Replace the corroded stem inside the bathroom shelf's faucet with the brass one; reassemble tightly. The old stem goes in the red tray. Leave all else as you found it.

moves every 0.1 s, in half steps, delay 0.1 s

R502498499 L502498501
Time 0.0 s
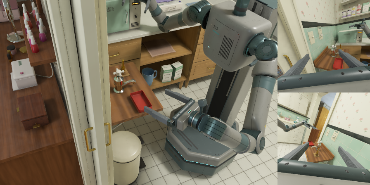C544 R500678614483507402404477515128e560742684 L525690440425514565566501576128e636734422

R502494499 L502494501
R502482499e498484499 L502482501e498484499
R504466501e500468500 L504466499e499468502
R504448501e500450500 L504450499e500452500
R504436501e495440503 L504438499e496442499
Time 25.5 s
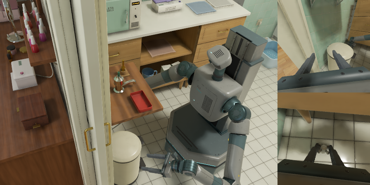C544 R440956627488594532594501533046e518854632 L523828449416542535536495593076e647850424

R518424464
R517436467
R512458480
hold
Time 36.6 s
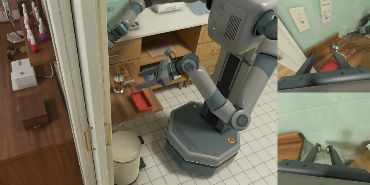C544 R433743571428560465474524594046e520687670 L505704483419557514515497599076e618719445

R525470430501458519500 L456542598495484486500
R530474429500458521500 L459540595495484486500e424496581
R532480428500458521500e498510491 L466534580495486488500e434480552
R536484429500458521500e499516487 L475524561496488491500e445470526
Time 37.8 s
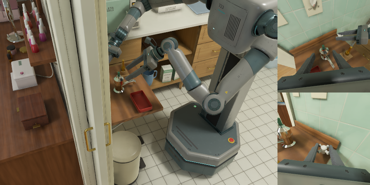C544 R449736537453541422415503552046e519692664 L493715508426568500500500600076e597716463

hold
hold
hold
hold
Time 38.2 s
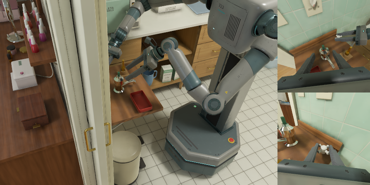C544 R450737535455540420413501549046e518691663 L493715508426568500500500600076e597717463

hold
R504496499
R507496498
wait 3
R501512498 L487514501e496490491
R499524498e505522489 L473530501e494482484
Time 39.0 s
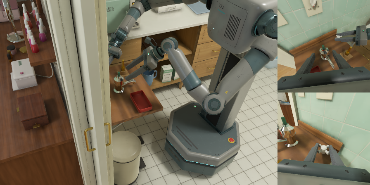C544 R451736535455540420413501549046e518691663 L493715508426568500500500600076e597717463

R498530499 L456546500e491484489
R500526500 L449552498e491494504
R502514501499500502500 L451550499
L456542500
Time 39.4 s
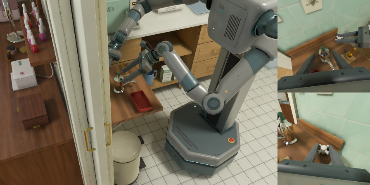C544 R450741535456540420413501549046e519694662 L487722509427568500500500600076e596714462

L473524501
hold
hold
hold
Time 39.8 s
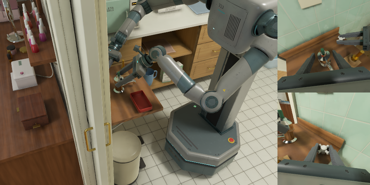C544 R450742535455540420413501549046e519695662 L480728509427568500500500600076e595715464

hold
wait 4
R504498499500500500516 L504498499500500500460
L502498499500500500460
L502498499500500500460
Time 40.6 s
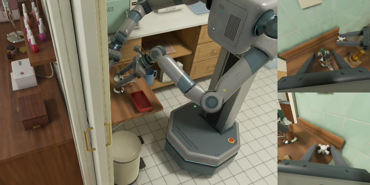C544 R450742535455540420413501549062e519695662 L481728509427568500500500600058e595715464

L502496499500500500490
R508492510 L502484499500500500490
R519482530 L502460499500500500490
R532468550501502498500 L504432499
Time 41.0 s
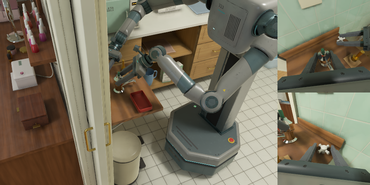C544 R451742535455540420413501549062e520695662 L481727509427568500500500600052e595715464

R546458560502506494500 L504408499
R547456546504514487500 L504396499
R540462519506524477500 L502388499
R532468490508532471500 L504414476500496500500e472436465
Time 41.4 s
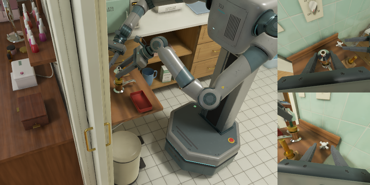C544 R457736544453543423415504553062e525692671 L481712509427568500500500600052e590709463

R524472473509536469500 L508464440500490500500e502458447
R522476467510536470500 L513522406500486500500
R520476464510536470500e467538423 L515562394502482501500
R522476465510536470500 L515584394502482501500
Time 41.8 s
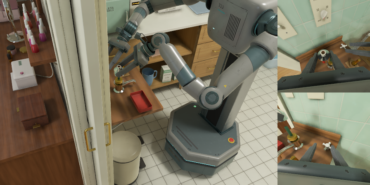C544 R461731540448556435430515570062e524698666 L482707498427568496494500600052e588701456

R524476467509536469500 L515596400499480502500
R524478467509536467500 L515602407498480501500
R524478467509534467500 L515604409498480501500
R524478465511534468500 L512594418500482500500
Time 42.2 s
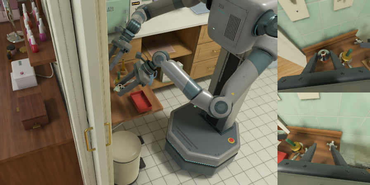C544 R464728535447569450450523584062e518703651 L484724481427568487483500599052e599709450

R526478466511536468500 L510578432500486500500e539524488
R526476466510536470500 L509554453500490500500e524510488
R526476466510536470500e465490385 L507528475e511500491
R528476466509536469500e458466397
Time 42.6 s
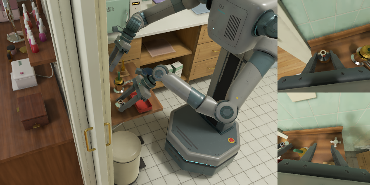C544 R468724529453581465473525593062e512705631 L485737470429568482475500597052e607714448

R528476466509536467500e453446408
R528476466509536467500e451432416
R528474466511534468500e455426421
R529474464511534468500e461424425
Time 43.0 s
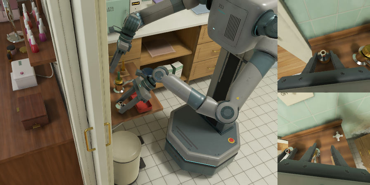C544 R473721523463590478498523597062e504698615 L485738470429568481474500597052e607714447

R530472465509534469500e466424428
R530474465509536469500e469424431
R530472465509536469500e474424435
R531472463509536467500e478424436
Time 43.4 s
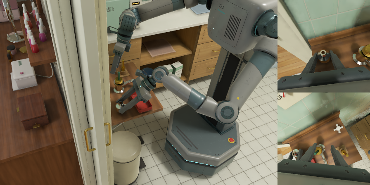C544 R477717517477597490522515596062e498685603 L485738470429568481474500597052e607714448

R531472463509534467500e484424439
R530474467508532471500e487432449
R524476471506528477500e490438460
R518482480505520483500e494454469
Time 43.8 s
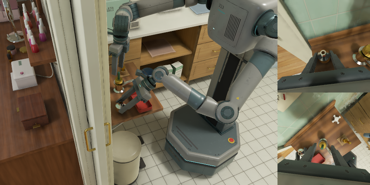C544 R482713511494600498543504590062e495672593 L485738470429568481474500597052e607714447

hold
hold
hold
hold
hold
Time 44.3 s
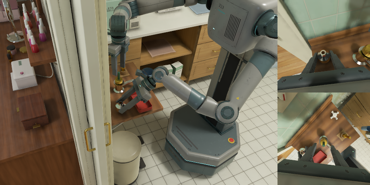C544 R483711509500600500549500587062e494666590 L485738470429568481475500597052e607714447

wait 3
R502512501500508500492e499498504 L501510502e499498498
R502526501500518500500e498492508 L501522502502500501500e500496494
R501544502500530500500e497494512 L501528502e500494492
R502554501500540500500e499498512 L502522501e500494492
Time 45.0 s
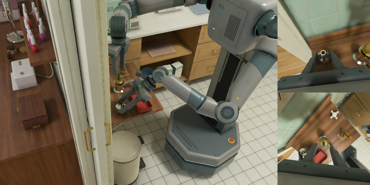C544 R483713509500600500552500585054e494666590 L485739470429568481475500597052e608714447

R502562501498544499500e502514509 Le499494496
R502562501498544499500
R502556501500538500500 L504500501
R502544501500530500500
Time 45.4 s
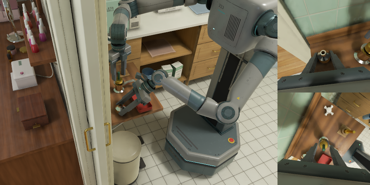C544 R483723509500600500571500570054e494667593 L485742470429568482475499597052e608713446

R502526499499518502500
hold
hold
R502496501500500500500
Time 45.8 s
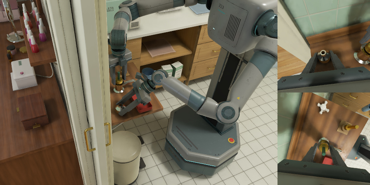C544 R483729509500600500580500560054e494671593 L485742470429568482475499597052e608713446

L502500501
R502496501500496500460 L502500501500498500519
R502498499500480500460
R502498499500458500460
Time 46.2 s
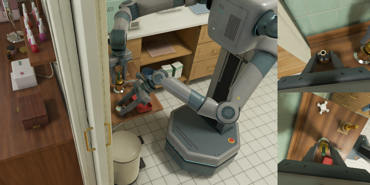C544 R483729509500600500580500560052e494671593 L485742470429568482474500597061e608713446

R502498499500424500490
R502498501500396500490 L504494501
R502498501500378500490 L518482503
R502498501500372500500 L537466510500502500500
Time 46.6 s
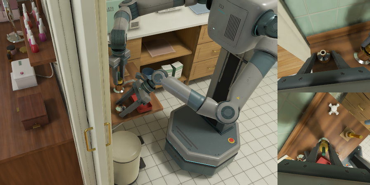C544 R483729509500600500553500585039e494669593 L485742470429568481474500597071e608713446

R502498501500370500500 L554446521500506500500
R502498501500370500500 L562434538500512500500
R502498501500370500500 L559432558500524500500
R502498501500370500500 L550438576500536500500
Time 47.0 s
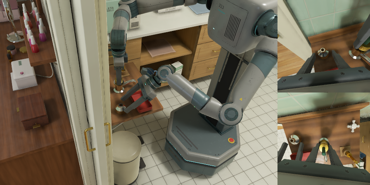C544 R483729509500600500480500598039e493667593 L492735473428568483477500597071e611712443

R502498501500370500500 L541444586500544500500
R502498501500370500500 L537446591500546500500
R502498501500370500500 L535448591500546500500e492464475
R502498501500370500500 L533450590500546500500
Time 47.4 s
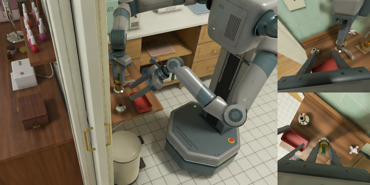C544 R483729509501600500417500556039e493664593 L500725487426568499499500600071e613709438

R502498501500370500500 L529458574500538500500
R502498501500370500500 L523468558500530500500
R502498501500370500500 L515480535500518500500
R502498501500368500500
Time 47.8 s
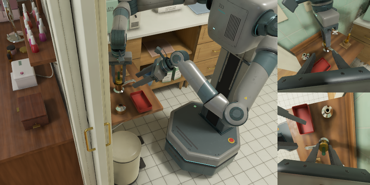C544 R483729509500600500401500483039e493662593 L505718500428567516522500598071e611704435

R502498501498368499500
R502498501498370499500
R502498501498370499500
R502498501500370500500
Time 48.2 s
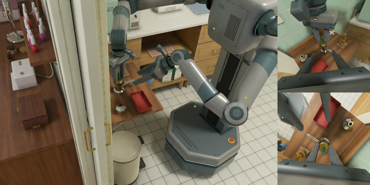C544 R483729509500600500441500419039e492660593 L506717502429567519526500597071e610703435

R502498501500370500500
R502498501500370500500
R502498501500370500500
R502498501500368500500
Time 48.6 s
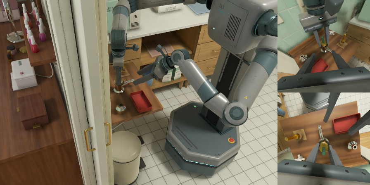C544 R483729509500600500514500401039e492659593 L506717502429567519526500597071e610703435

R502498501500368500500
R502498501500372500500
R502498501500390500500
R502498499500412500500
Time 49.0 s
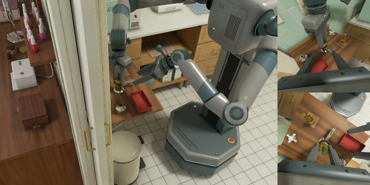C544 R483729509500600500579500439039e492657593 L506717502429567519526500597071e610703435

R502498499500446500500
hold
R502498499498492499500
hold
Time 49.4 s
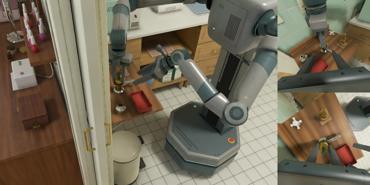C544 R483729509500600501597500474039e492657593 L506717502429567519526500597071e610703435

hold
R502498501500520500510
R502498499500544500500
R502498501500582500500
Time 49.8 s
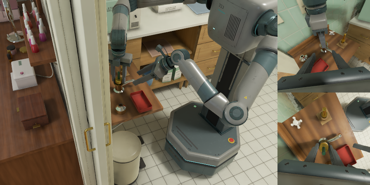C544 R483729509500600500596500473049e492657593 L506717502429567519526500597071e610703435

R502498501498610499500
R502498501498630499500
R502498501500638500500
R502498501500640500500
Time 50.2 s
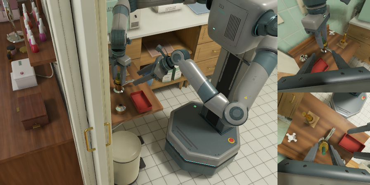C544 R483729508500600500567500426049e492658593 L506717502429567519526500597071e610703435

R502498501500642500500
R504498501500642500500e501506496
R504498501500642500500
R502498501500640500500
